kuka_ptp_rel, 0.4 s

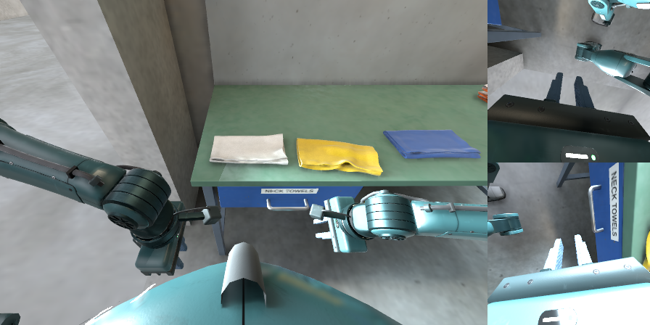R joints 77 68 -109 138 43 -59 -11, 341 -202 812, 34 18 -92, 93 3 35, 24. L joints 101 41 -115 144 80 -73 12, 252 133 874, 0 -1 -100, -100 1 0, 24. Torso joints 360. Base. Head 0 45. Camera 110 0 1290, 71 0 -71, 0 -100 0

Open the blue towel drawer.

R: PTP_REL {A1 -8.27, A2 6.99, A3 -0.52, A4 -8.97, A5 -18.33, A6 22.54, A7 -0.10}
